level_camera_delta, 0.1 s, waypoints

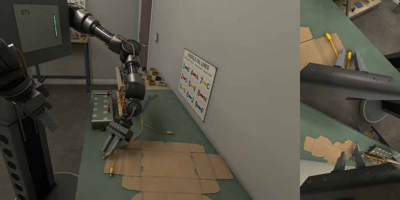R -244 310 437, 25 91 32, -79 0 61, 27. L -128 569 637, -43 71 -55, -79 0 62, 27. Base. Camera 1496, 4 44 90, 100 -9 0

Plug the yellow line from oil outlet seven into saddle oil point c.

R500500500500499500500 L500510498500500500500 B500500500
